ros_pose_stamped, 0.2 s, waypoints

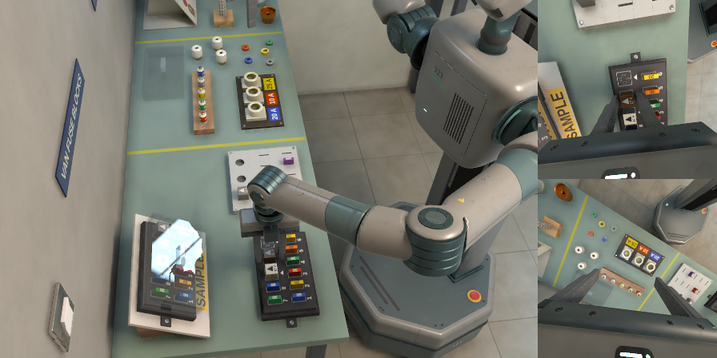R 437 -540 300, 0 0 -100, 0 100 0, 128. L 658 63 48, 0 0 -100, -94 35 0, 42. Camera 968 679 1174, -29 -57 -77, -89 46 -1
right_pose: {position: {x: 0.4365, y: -0.5402, z: 0.2998}, orientation: {x: 0.000, y: -1.000, z: -0.001, w: 0.001}}
right_gripper: {position: 0.1280}
left_pose: {position: {x: 0.6580, y: 0.0635, z: 0.0483}, orientation: {x: -0.570, y: 0.821, z: 0.000, w: 0.002}}
left_gripper: {position: 0.0417}

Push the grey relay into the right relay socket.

right_pose: {position: {x: 0.4367, y: -0.5402, z: 0.2993}, orientation: {x: 0.000, y: -1.000, z: -0.001, w: 0.001}}
left_pose: {position: {x: 0.6577, y: 0.0634, z: 0.0487}, orientation: {x: -0.570, y: 0.822, z: 0.001, w: 0.001}}
